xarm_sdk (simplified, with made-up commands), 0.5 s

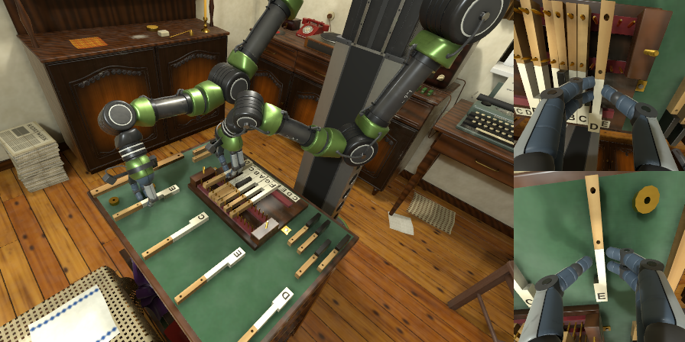R 676 -173 804, 0 0 -100, -2 -100 0, 20, tips 0 -19 145, 12 18 146, -12 18 147. L 443 -91 839, 3 9 -100, 1 -100 -9, 6, tips 0 10 144, 12 -13 146, -12 -13 146. Base. Camera 869 364 1397, -58 -47 -66, -70 71 11
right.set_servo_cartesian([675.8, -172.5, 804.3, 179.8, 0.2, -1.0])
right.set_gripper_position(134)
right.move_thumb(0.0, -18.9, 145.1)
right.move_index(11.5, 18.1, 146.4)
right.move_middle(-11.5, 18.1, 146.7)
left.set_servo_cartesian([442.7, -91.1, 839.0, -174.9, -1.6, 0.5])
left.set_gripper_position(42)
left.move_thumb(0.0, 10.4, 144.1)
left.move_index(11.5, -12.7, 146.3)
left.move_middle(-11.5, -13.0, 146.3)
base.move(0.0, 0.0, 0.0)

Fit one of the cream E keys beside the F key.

right.set_servo_cartesian([675.2, -172.7, 802.5, 179.8, 0.1, -1.0])
right.set_gripper_position(137)
right.move_thumb(0.0, -18.7, 145.1)
right.move_index(11.5, 18.2, 146.3)
right.move_middle(-11.5, 18.2, 146.6)
left.set_servo_cartesian([442.8, -90.0, 831.2, -174.9, -1.6, 0.0])
left.set_gripper_position(0)
left.move_thumb(0.0, -14.7, 130.1)
left.move_index(11.5, 12.1, 133.5)
left.move_middle(-11.5, 11.4, 133.8)
